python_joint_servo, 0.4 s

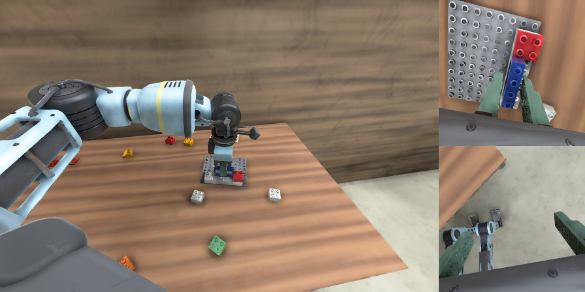R joints 140 79 -81 131 -71 106 -125, 362 -350 200, 1 0 -100, 0 -100 0, 110. L joints 128 32 -98 97 -87 84 -9, 534 134 61, 0 -1 -100, -96 -27 1, 25. Torso joints 308. Base. Head 21 42. Camera 223 30 455, 69 27 -67, 36 -93 0
right.servo_j([2.438, 1.371, -1.416, 2.279, -1.244, 1.857, -2.182])
right.gripper.move(0.110)
left.servo_j([2.230, 0.550, -1.708, 1.695, -1.511, 1.460, -0.166])
left.gripper.move(0.025)
torso.move(0.308)
base.move(0.000, 0.000, 0.000)
head.move(0.368, 0.733)

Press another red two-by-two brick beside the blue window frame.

right.servo_j([2.438, 1.371, -1.416, 2.280, -1.245, 1.856, -2.182])
left.servo_j([2.246, 0.554, -1.696, 1.695, -1.495, 1.479, -0.170])
